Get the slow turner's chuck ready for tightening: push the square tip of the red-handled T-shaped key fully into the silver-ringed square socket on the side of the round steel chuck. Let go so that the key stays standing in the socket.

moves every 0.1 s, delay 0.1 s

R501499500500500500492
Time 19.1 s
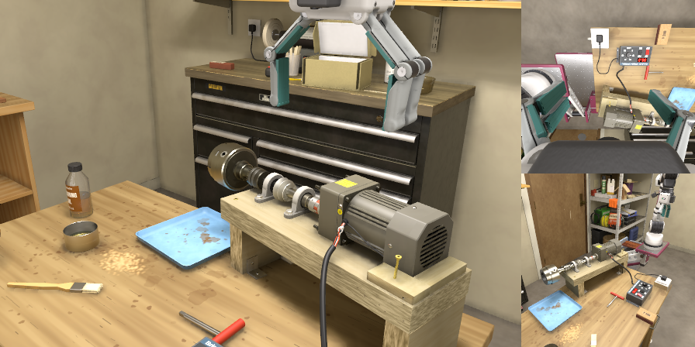C521 R518531367500600500422500563120e601474337

R498505505500503500500
R494514513499507500481
R489524521498511500500
R486532526497515500483
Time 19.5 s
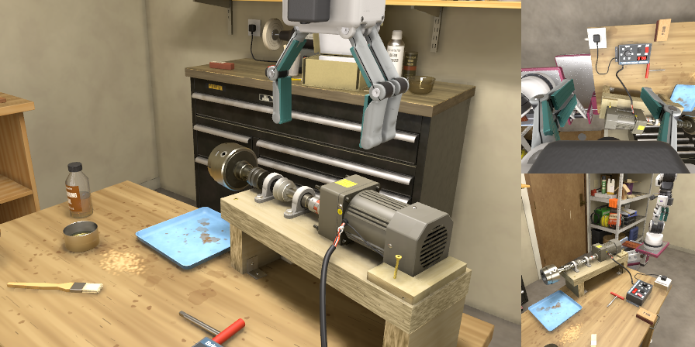C521 R515537372500600499429501570099e596475339

R485536528497517500500
R484537528498518500483
R484537529498518500500
R485537529498517500484
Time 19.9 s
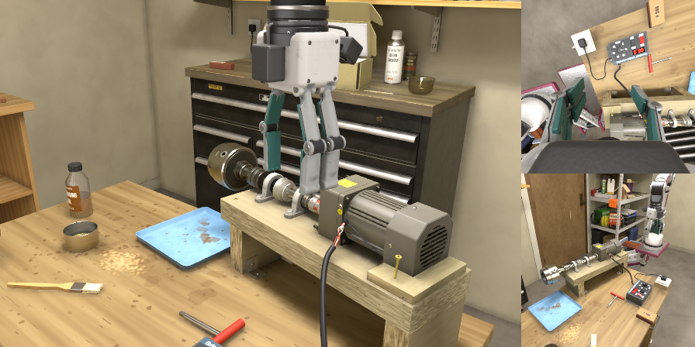C521 R507554384501600494450505586071e583479345

R485537529498517501500
R484537528498518501485
R484536529498518501500
R484536530498517501493
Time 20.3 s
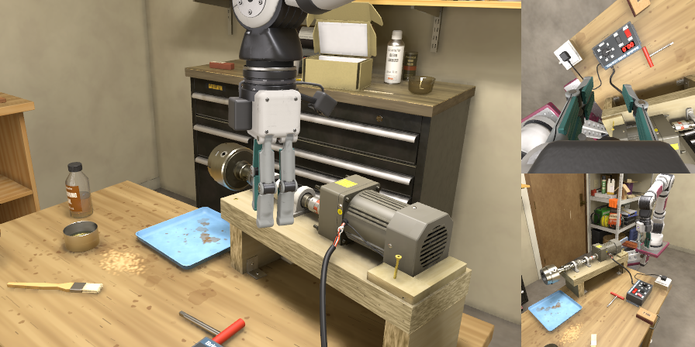C521 R500571397499600491474509596045e570485352

R483535530498517500500
R483535530498517500500
R483536530498517501500
R484536530498517501500
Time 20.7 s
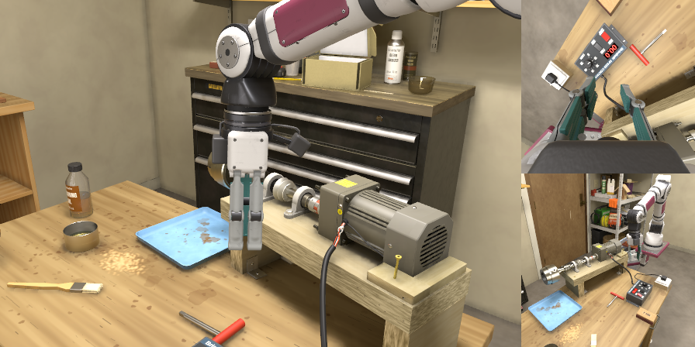C521 R492588410496599488500512599040e557496362

R483536530497517501500
R483536530497517501500
R484537530498517500500
R485537528498517500500
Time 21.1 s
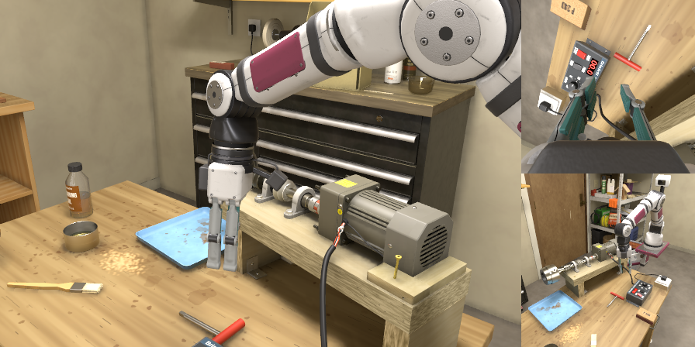C521 R485604423494599485525516595040e546511373

R486538526498518501500
R487539524498518501500
R489538520498517501500
R491537515498516501500
